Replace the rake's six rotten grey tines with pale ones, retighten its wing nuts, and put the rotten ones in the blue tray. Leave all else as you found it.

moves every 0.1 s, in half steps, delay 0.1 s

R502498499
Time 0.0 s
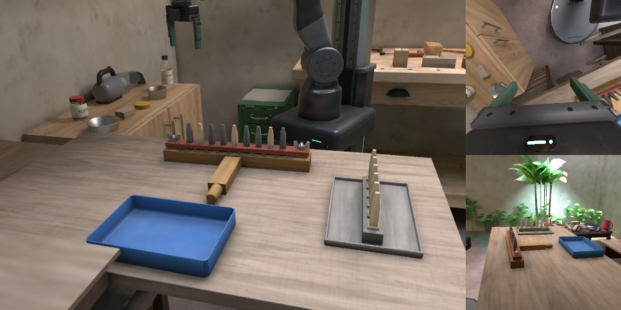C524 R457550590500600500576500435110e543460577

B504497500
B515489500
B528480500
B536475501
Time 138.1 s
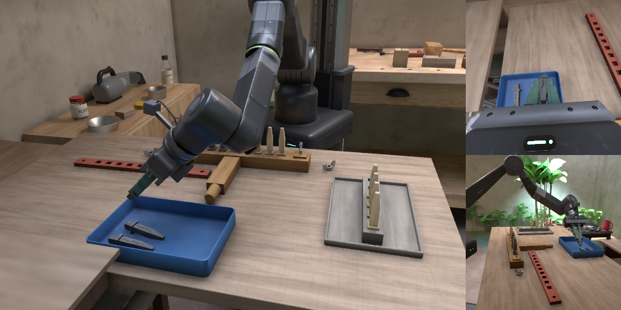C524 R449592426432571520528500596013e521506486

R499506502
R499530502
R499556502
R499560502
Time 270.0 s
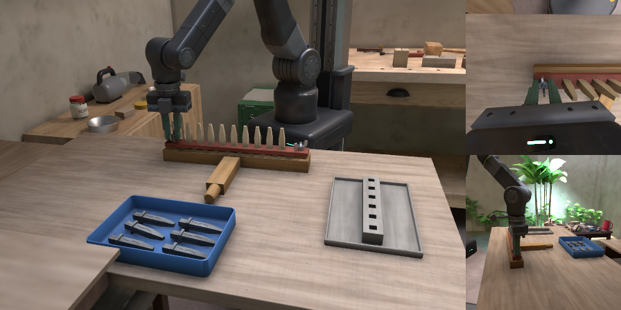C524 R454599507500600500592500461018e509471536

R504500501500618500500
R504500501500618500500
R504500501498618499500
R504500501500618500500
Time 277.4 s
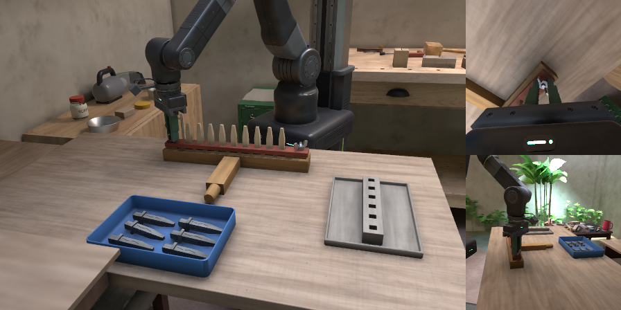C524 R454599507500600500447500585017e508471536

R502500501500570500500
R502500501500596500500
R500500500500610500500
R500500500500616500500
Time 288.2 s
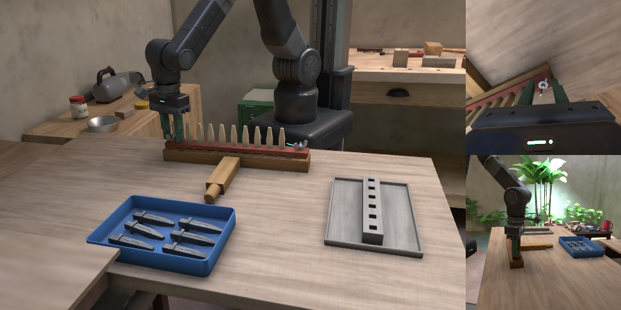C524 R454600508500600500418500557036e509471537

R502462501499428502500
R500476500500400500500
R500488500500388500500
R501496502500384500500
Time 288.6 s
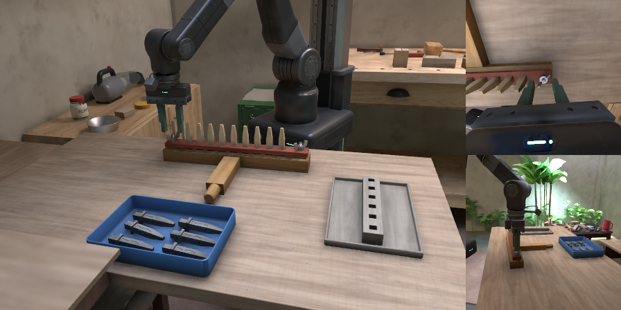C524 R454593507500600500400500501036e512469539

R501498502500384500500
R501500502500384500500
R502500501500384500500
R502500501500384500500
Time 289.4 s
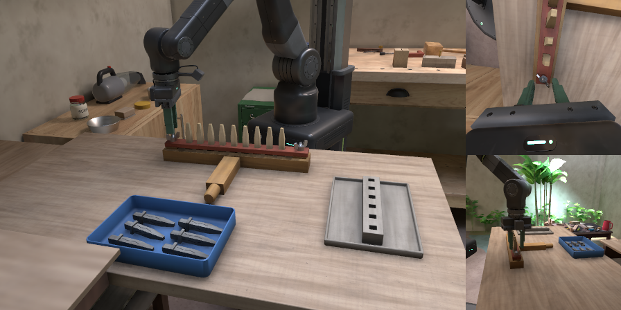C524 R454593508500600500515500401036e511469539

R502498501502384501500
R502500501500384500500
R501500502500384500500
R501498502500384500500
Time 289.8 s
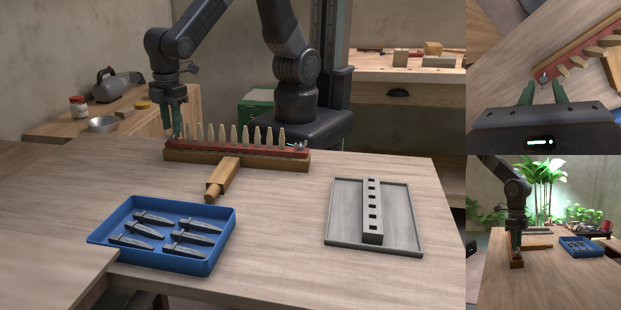C524 R454593507500600500585500447036e511469539

R502498501500384500500
R502498501500384500500
R502500501500384500500
R502498501500384500500
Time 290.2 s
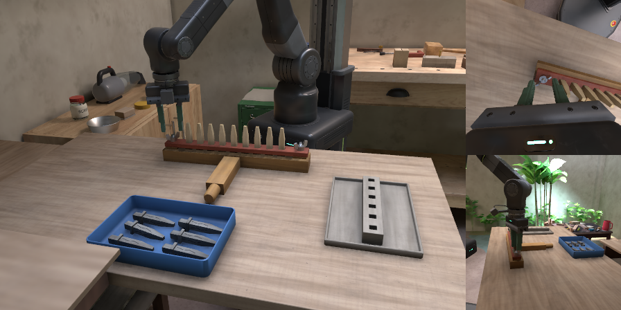C524 R454593507500600500595500530036e511469539

R501498502500386500500
R501500502499386502500
R500506500500384500500
R502514501500388500500
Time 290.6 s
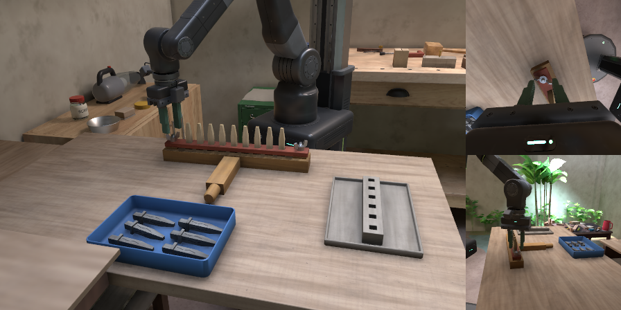C524 R454593508500600500539500592036e511469539

R502528501500414500500
R501536502500446500500
R501524502500474500500
hold
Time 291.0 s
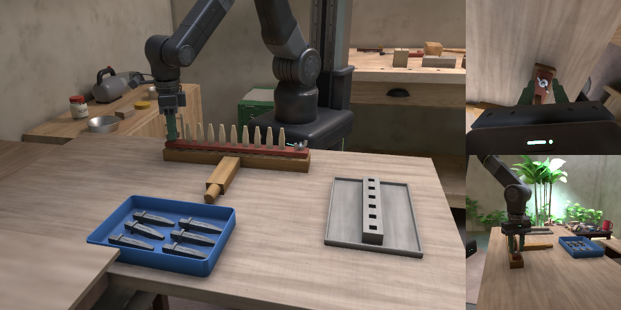C524 R454599508500600501485499599036e508472536

R502498501
hold
hold
hold
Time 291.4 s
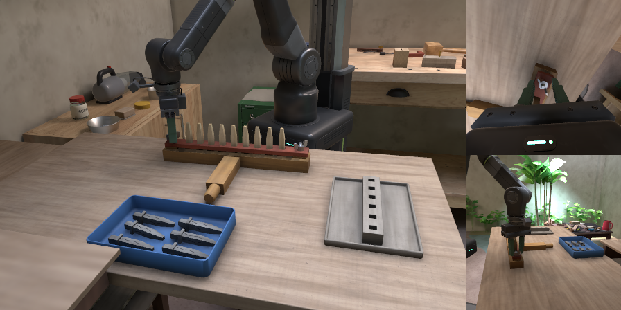C524 R454600507500600500484500599036e508472536

R501500502500500500464
hold
hold
R502498501
hold
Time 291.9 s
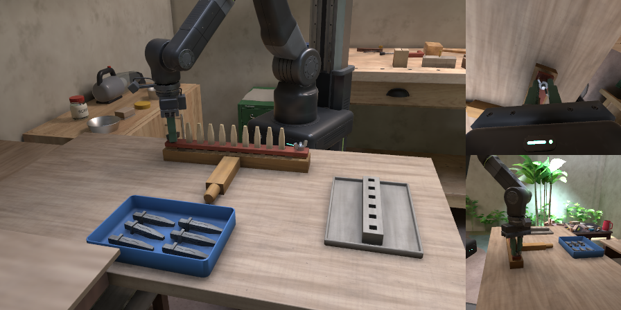C524 R454600508500600500484500599017e508472536

hold
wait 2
R502498501500532500500
R502498501500566500500
R502498501500590500500
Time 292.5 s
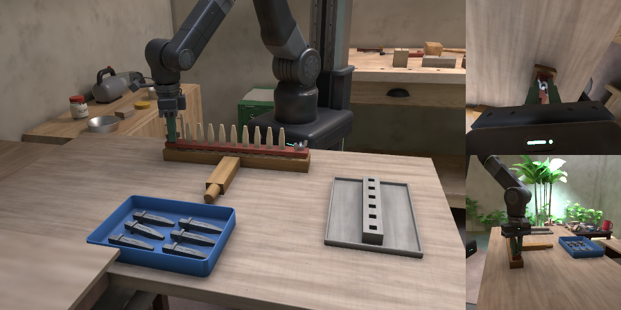C524 R454600508500600500507500600017e508472536

R502498501499604502500
R502498501499610502500
R502498501500612500500
R504498501498612499500
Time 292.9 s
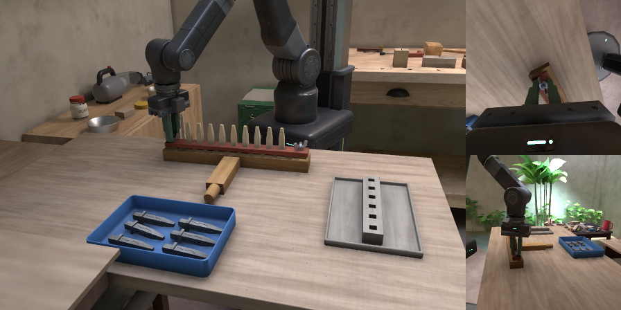C524 R454600508500600500577500564017e508472536

R504498501498610499500
R504498501500610500500
R504498501500612500500
R504498501500612500500
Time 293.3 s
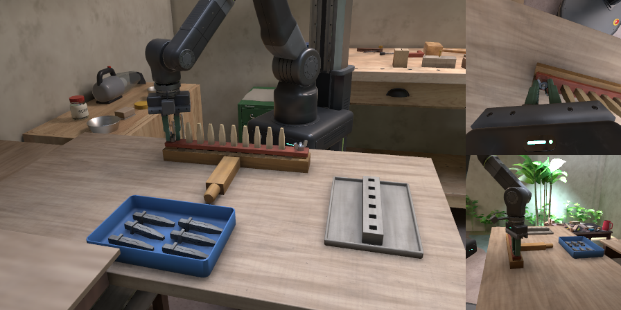C524 R454600508500600500599500487017e508472536

R504498501500612500500
R504498501500612500500
R504498501500612500500
R504498501500612500500
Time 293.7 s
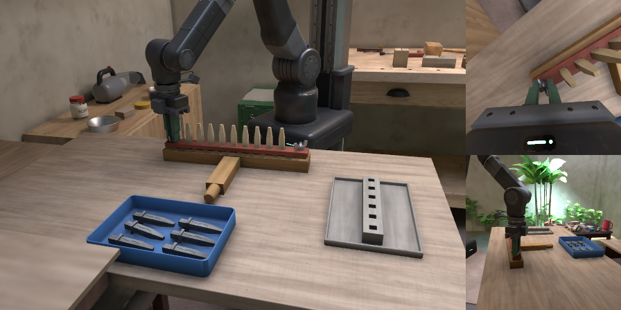C524 R454600508500600500557500418017e508472536

R504498501500610500500
R502498501499610502500
R502498501499612502500
R502498501500612500500
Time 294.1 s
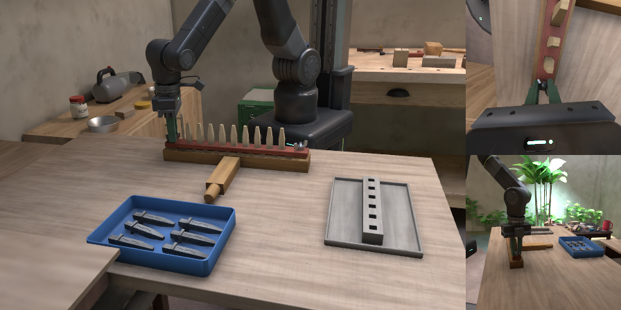C524 R454600508500600500478500402017e508472536

R502498499500610500500
R502498501500598500500
R502498501498580499500
R502498501498550499500
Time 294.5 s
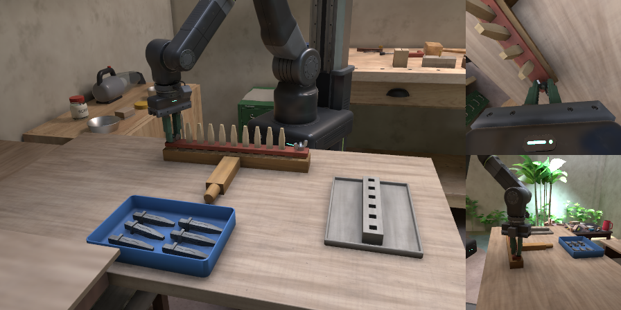C524 R454600507500600500421500439018e508472536

hold
hold
R502498501500504500500
R502498501500504500518
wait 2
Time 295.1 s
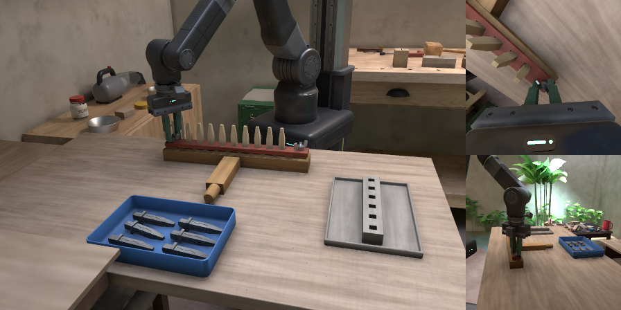C524 R454600507500600500416500446018e508472536

hold
hold
hold
hold
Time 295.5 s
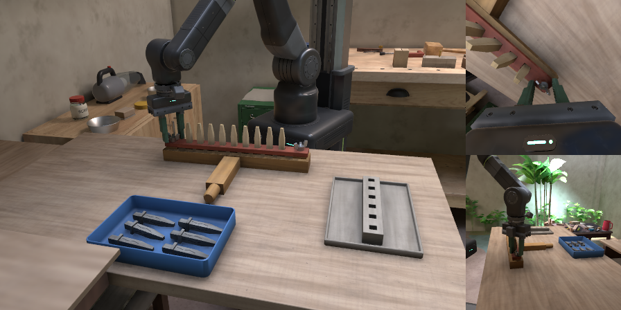C524 R454600507500600500415500447036e508472536

hold
R502468501
R502436501
R505408503
R509396506
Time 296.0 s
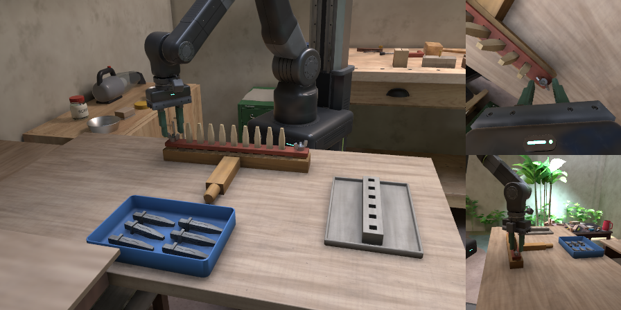C524 R454591507500600500415500447036e514467542

R523394516
R540404527
R563430544
R577456554
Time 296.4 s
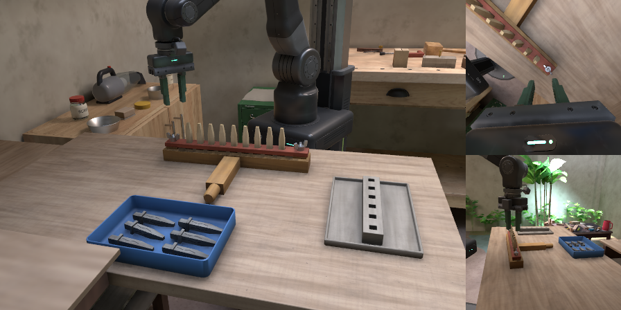C524 R460570512500600499415499447036e529460555

R571480550
R556494538
R530500520
hold
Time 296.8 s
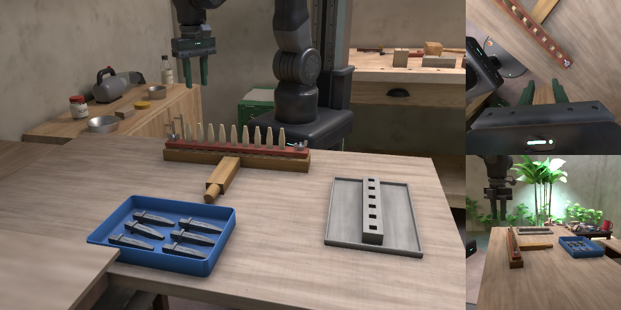C524 R474566521500600499415499447036e539458565

hold
hold
hold
hold
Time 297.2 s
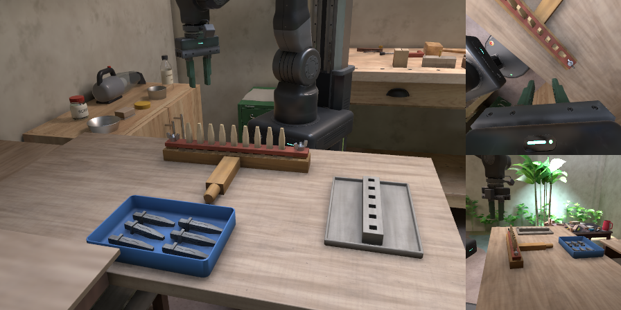C524 R474566521500600500415500447036e539458565

hold
R500500500
hold
hold
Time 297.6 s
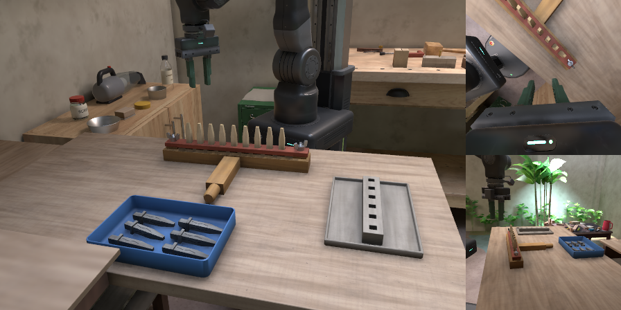C524 R474566521500600500415500447036e539458564

hold
hold
hold
hold
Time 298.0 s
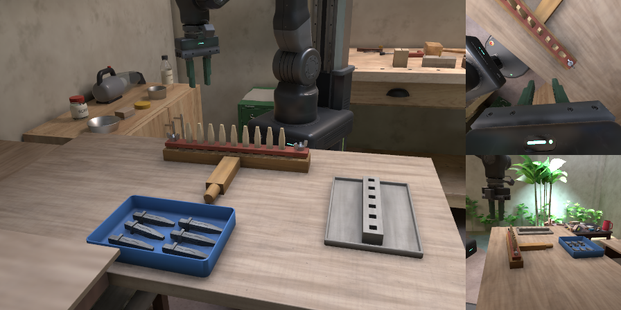C524 R474566521500600500415500447036e539458564

done
